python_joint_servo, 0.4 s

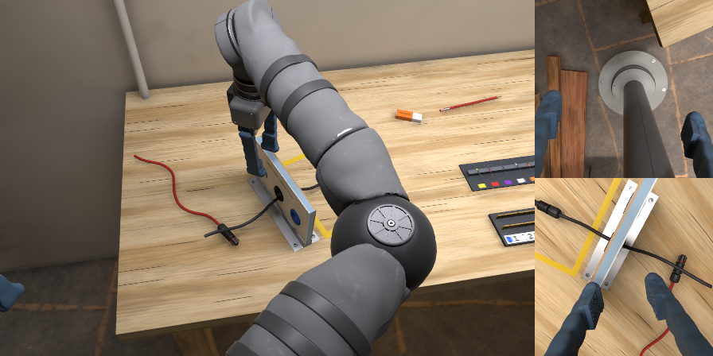R joints 99 50 -95 77 -127 117 -77, 604 -395 1024, -2 -6 -100, -90 44 -1, 45. L joints 116 15 -86 114 -98 109 -142, 339 -26 1138, 0 0 -100, -44 -90 0, 124. Camera 96 -380 1638, 60 -3 -80, -4 -100 0
right.servo_j([1.729, 0.869, -1.667, 1.337, -2.208, 2.041, -1.339])
right.gripper.move(0.045)
left.servo_j([2.017, 0.266, -1.498, 1.981, -1.713, 1.906, -2.485])
left.gripper.move(0.124)

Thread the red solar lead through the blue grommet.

right.servo_j([1.536, 0.864, -1.521, 1.574, -2.230, 1.949, -0.674])
right.gripper.move(0.042)
left.servo_j([2.017, 0.266, -1.498, 1.982, -1.713, 1.906, -2.484])
